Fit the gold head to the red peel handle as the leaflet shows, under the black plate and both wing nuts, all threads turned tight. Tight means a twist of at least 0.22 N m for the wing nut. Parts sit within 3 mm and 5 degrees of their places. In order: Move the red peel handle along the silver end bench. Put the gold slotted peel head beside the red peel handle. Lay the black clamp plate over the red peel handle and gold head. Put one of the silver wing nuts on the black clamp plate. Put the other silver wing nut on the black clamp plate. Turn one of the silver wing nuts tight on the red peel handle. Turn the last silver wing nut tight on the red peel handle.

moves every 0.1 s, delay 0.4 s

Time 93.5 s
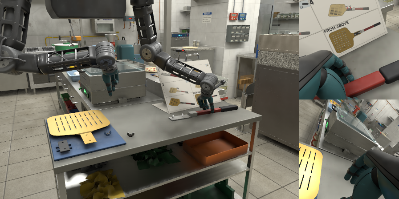C518 R455569496505599516496484599036t515521624i523572626m506572625r490540566e370529459 L585615558534594503537490408032t515477624i523432626m506429625r490460566e502532565

Li500504499m500501499
Lt501487497i499509499m499506498r500500498
Lt502477493i499514497m499511496r500500497
Lt503474490i498515496m499513495
Lt503473490i498516495m500514495r500500497
Lr500500497
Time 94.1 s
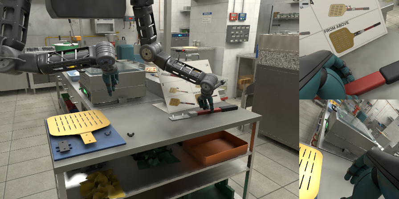C518 R455569496505599516496484599036t515521624i523572626m506572625r490540566e370529459 L584615558534594503537490408026t515474624i524433625m507433625r490460566e502532565

hold
Lr500500497
L500500499
hold
Lt503473490r500499498
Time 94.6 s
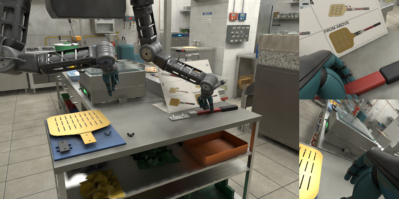C518 R455569496505599516496484599036t515521624i523572626m506572625r490540566e370529459 L584615558534594503537490408023t515472624i524435625m507435625r490460561e502532564

hold
hold
L506493500m499513495r500499499
L514486500500499501500
L526484500500498500500
L533486501500498500500r500499499
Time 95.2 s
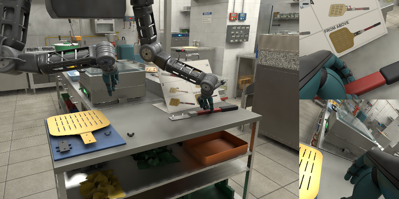C518 R455569496505599516496484599036t515521624i523572626m506572625r490540566e370529459 L584615558534594503537490408023t515472624i524435625m507435625r490459557e502532564

L535491502500497500500
L536495502500497500500
L537499502500497500500
L536502502500497500500
L534506502
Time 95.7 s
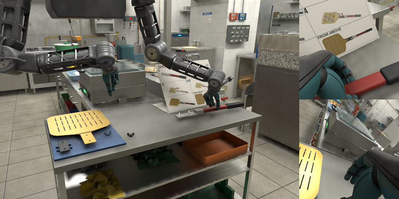C518 R455569496505599516496484599036t515521624i523572626m506572625r490540566e370529459 L596610558533594504540490409022t514472624i524435625m507434625r490457556e512530561

L530510501500498499500
L520510501
L509508500
L502505501
hold
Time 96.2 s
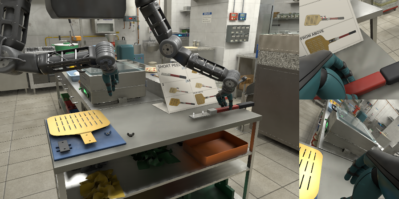C518 R455569496505599516496484599036t515521624i523572626m506572625r490540566e370529459 L612612558533594505543490410022t515472624i524435625m507434625r490457556e527525553

hold
L500499500
hold
hold
hold
